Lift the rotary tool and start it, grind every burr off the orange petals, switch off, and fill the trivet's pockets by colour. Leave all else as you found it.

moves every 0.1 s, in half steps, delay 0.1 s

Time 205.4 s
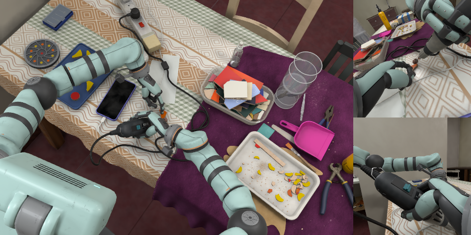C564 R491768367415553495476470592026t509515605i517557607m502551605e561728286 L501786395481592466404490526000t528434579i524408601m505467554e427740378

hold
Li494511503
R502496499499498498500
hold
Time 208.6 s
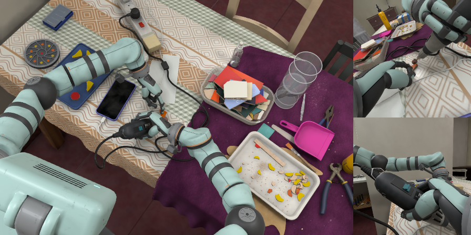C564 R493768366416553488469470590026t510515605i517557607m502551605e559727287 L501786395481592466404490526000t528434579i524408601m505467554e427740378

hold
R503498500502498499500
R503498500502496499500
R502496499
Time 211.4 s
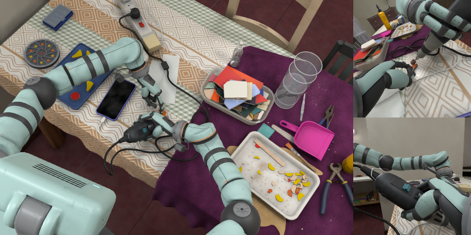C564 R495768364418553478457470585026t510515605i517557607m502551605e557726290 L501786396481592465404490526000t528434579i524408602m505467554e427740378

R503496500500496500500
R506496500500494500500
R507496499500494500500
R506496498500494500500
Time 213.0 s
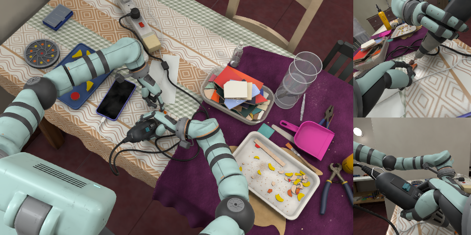C564 R497769364420553472452470582026t511515605i517557607m502550605e554726293 L501786395481592466404490526000t528434579i524407601m505467554e427740378

R503496500 Li494510503
hold
hold
Li493511504
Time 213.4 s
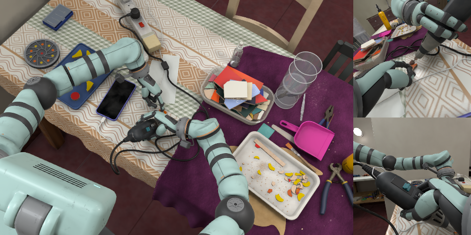C564 R497769365420553472452470582026t512515605i517557607m502550605e554726293 L501786395481592466404490526000t528434579i524407601m505467554e427740378

hold
hold
hold
R500496497500498500500
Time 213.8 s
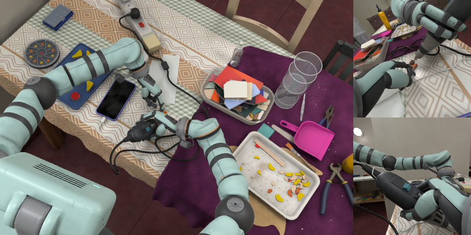C564 R497769365420553472452470582026t512515605i517557607m502550605e554726293 L501786395481592466404490526000t528434579i524407602m505467554e427740378

Li493512503
hold
R500496500
hold
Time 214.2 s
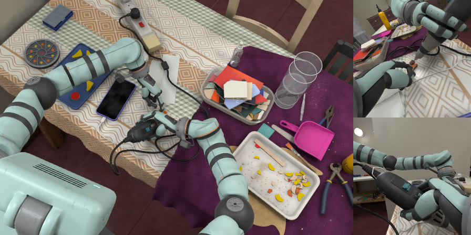C564 R497769364420553472451470582026t512515605i517557607m502550605e554726293 L501786395481592465404490526000t528434579i524407602m505467554e427740378

R500496500
hold
R500496500502498499500
hold
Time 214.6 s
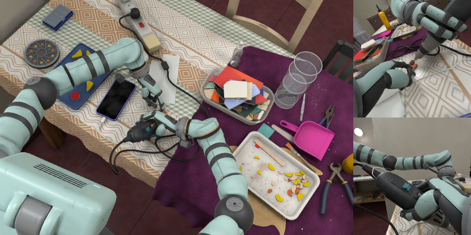C564 R497769365420553472451470582026t512515605i517557607m502550605e553726293 L501786395481592465404490526000t528434579i524407602m505467554e427740378

R503496500 Li494512504
hold
hold
R500496500500498500500
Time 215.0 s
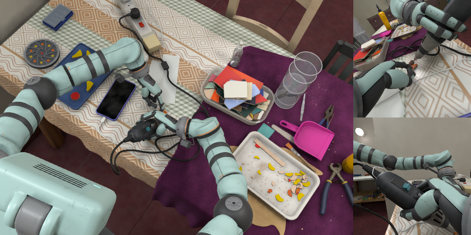C564 R497769365420553471450470581026t512515605i517557607m502550605e553726293 L501786395481592465404490526000t528434579i524407602m505467554e427740378

Li494511503
hold
hold
R503496500
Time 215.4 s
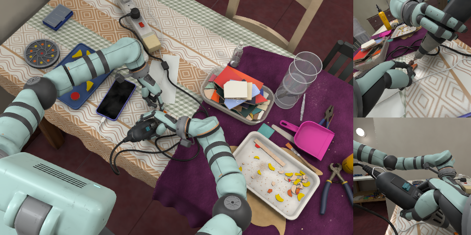C564 R497769365421553471450470581026t512515605i517557607m502550605e552726294 L501786395481592465404490526000t528434579i524407602m505467554e427740378

R503496500500498500500
hold
hold
hold
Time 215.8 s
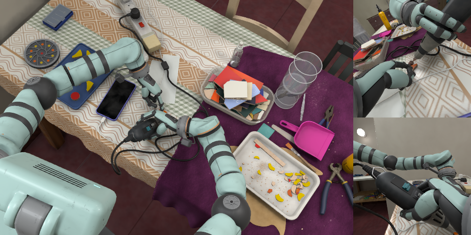C564 R498769365421553470449470581026t512515605i517557607m502550605e552726294 L501786395481592465404490526000t528434579i524407602m505467554e427740378

R502496499
R502496499500498500500 Li494511502
hold
Li493512502
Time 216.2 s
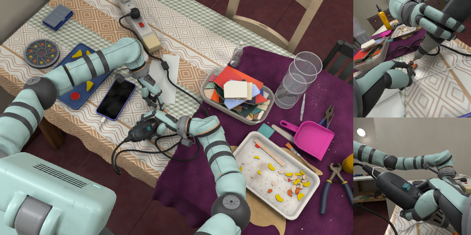C564 R498769365421553470449470580026t512515605i517557607m502550605e551726294 L501786395481592465404490526000t528434579i524407602m505467554e427740378

R501496502 Li493513503
Li494511503
hold
hold
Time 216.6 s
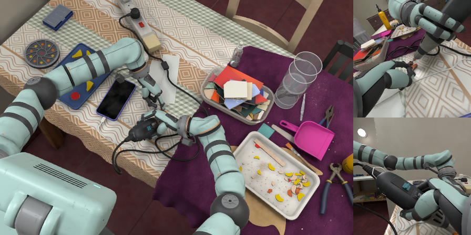C564 R498769365421553469449470580026t512515605i517557607m502550605e551727295 L501786395481592466404490526000t528434579i524407601m505467554e427740378

hold
Li494511504
hold
hold
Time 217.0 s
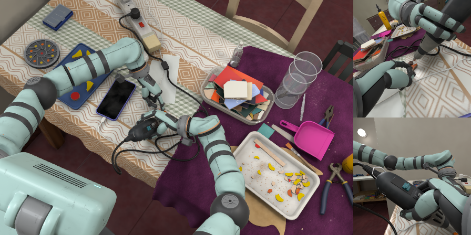C564 R498769365421553469449470580026t512515605i517557607m502550605e551727295 L501786395481592466404490526000t528434579i524407601m505467554e427740378

Li493513504
hold
hold
hold
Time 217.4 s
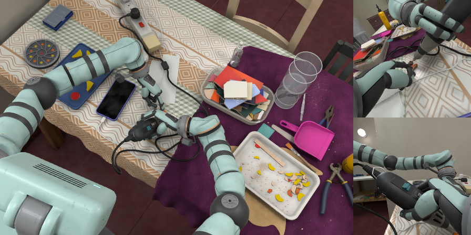C564 R498769365421553469449470580026t512515605i517557607m502550605e551727295 L501786395481592466404490526000t528434579i524407602m505467554e427740378

R500494500
Li494513504
R499494498
hold
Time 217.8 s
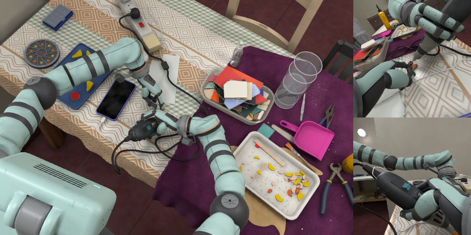C564 R498768365421553469449470580026t512515605i517557607m502550605e551726295 L501786395481592465404490526000t528434579i524407602m505467554e427740378

R500496500 Li494512503
hold
R500496500500498500500
hold
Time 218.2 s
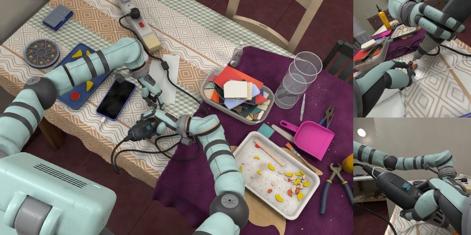C564 R498768366421553469449470580026t512515605i517557607m502550605e551726295 L501786395481592465404490526000t528434579i524408602m505467554e427740378

R502496499 Li494513503
hold
hold
R500496500
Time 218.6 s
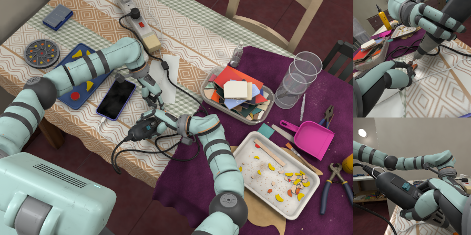C564 R498768366421553469448470580026t513515605i517557607m502550605e550726295 L501786395481592465404490526000t528434579i524408602m505467554e427740378

hold
R501496502
hold
hold
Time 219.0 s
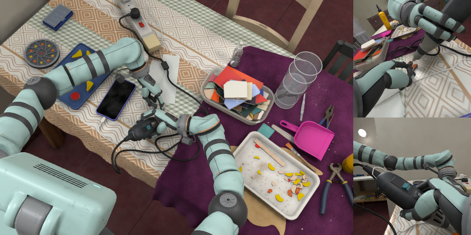C564 R498769366421553469448470580026t513515605i517557607m502550605e550727295 L501786395481592465404490526000t528434579i524408602m505467554e427740378

hold
hold
R500496500
hold
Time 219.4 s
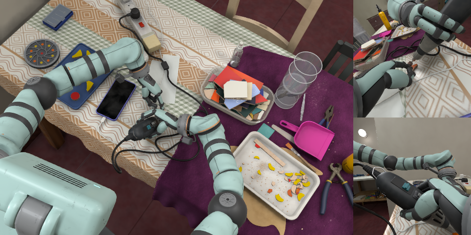C564 R498769366421553469448470580026t513515605i517557607m502550605e550727296 L501786395481592465404490526000t528434579i524408602m505467554e427740378

R500496500
hold
R500496500
hold
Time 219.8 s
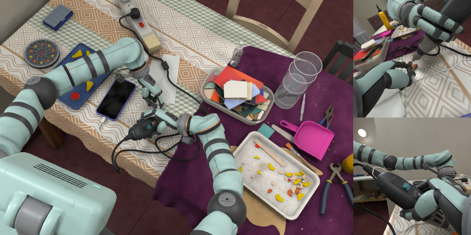C564 R498769366421553469448470580026t513515605i517557607m502550605e549727296 L501786395481592465404490526000t528434579i524408602m505467554e427740378

R500496500 Li494512503
hold
R500496500
hold
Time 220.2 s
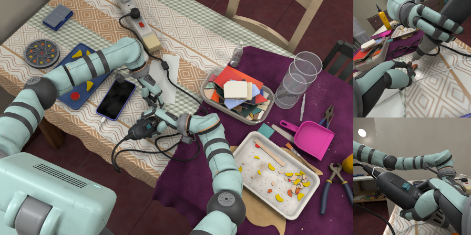C564 R498769367421553469448470580026t513515605i517557607m502550605e549727296 L501786395481592465404490526000t528434579i524408602m505467554e427740378

hold
R500496500
hold
hold
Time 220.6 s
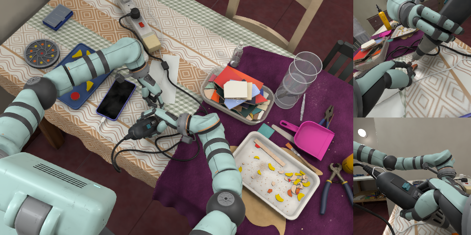C564 R498769367421553469448470580026t513515605i517557607m502550605e549727296 L501786395481592465404490526000t528434579i524408602m505467554e427740378

hold
hold
R499496498
R497496500500502500500
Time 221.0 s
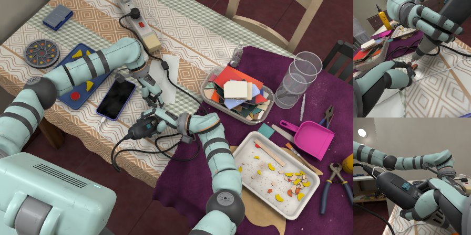C564 R498769367421553469448470580026t513515605i517557607m502550605e549727296 L501786395481592465404490526000t528434579i524408602m505467554e427740378

hold
hold
hold
R500496500
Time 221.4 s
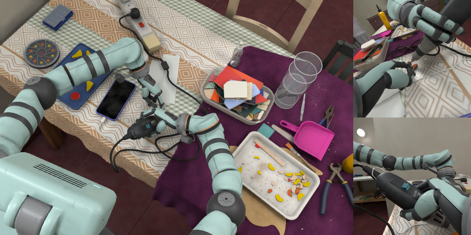C564 R497769367421553470449470580026t513515605i517557607m502550605e549727296 L501786395481592465404490526000t528434579i524408602m505467554e427740378

hold
R500496500
hold
hold
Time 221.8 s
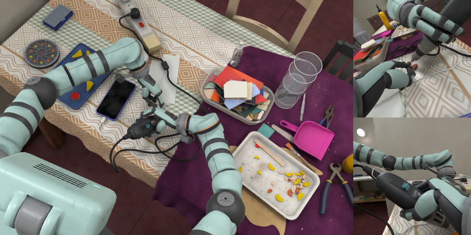C564 R497769367421553470449470580026t513515605i517557607m502550605e549727296 L501786395481592465404490526000t528434579i524408602m505467554e427740378

hold
hold
R500496500500502500500
hold
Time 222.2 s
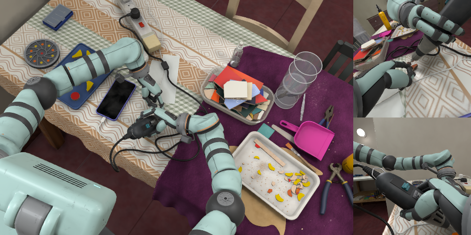C564 R497769367421553470449470581026t513515605i517557607m502550605e549727296 L501786395481592465404490526000t528434579i524408602m505467554e427740378

Li493512504
R500496500
hold
Li494511503
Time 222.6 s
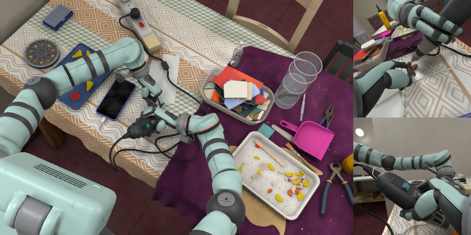C564 R497769368420553470450470581026t513515605i517557607m502550605e549727296 L501786395481592465404490526000t528434579i524408602m505467554e427740378

R500496500 Li494510503
hold
hold
R500496500500502500500
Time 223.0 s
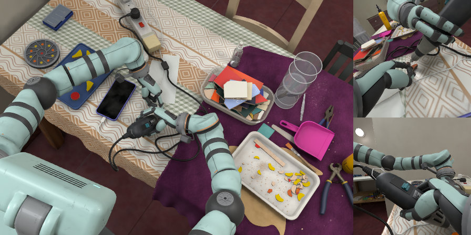C564 R497769368420553470450470581025t513515605i517557607m502550605e548727296 L501786395481592465404490526000t528434579i524408602m505467554e427740378

hold
hold
Li494510502
hold
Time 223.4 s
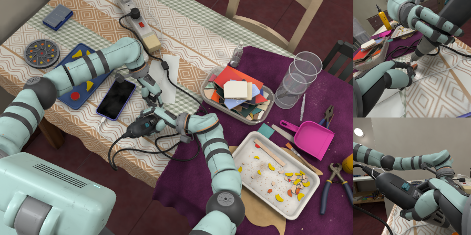C564 R497769368420553471451470581025t513515605i517557607m502550605e549727296 L501786395481592465404490526000t528434579i524407602m505467554e427740378

R500496500
R500496500500502500500 Li493511503
hold
hold
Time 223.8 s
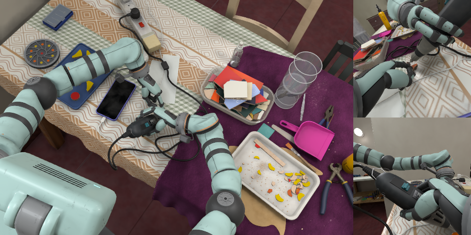C564 R497769368420553472451470582025t513515605i517557607m502550605e549727296 L501786395481592465404490526000t528434579i524407602m505467554e427740378

R499496498 Li494512503
hold
hold
hold
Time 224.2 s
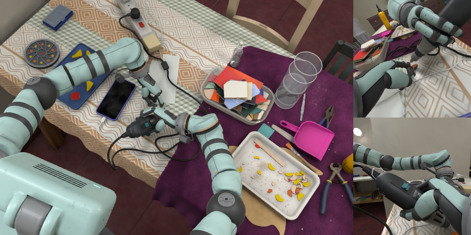C564 R497769368420553472451470582025t512515605i517557607m502550605e549727296 L501786395481592465404490526000t528434579i524408602m505467554e427740378

R500496500
R500496500500502500500 Li493512504
hold
R500496500
